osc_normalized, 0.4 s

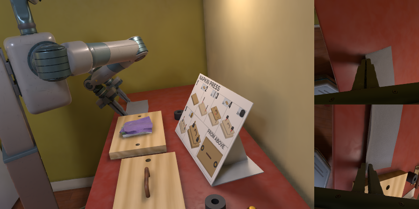R 419 103 22, 47 -28 -84, 70 -46 54, 7. L 543 307 22, 47 -28 -84, 72 -43 54, 2. Base. Camera -61 -1123 565, 46 81 -36, 83 -54 -14

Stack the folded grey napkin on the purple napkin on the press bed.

[-0.008, 0.002, 0.000, -0.006, -0.003, 0.000, 0.78, -0.005, 0.007, 0.006, -0.020, 0.006, 0.000, 0.78, 0.000, 0.000, 0.000]
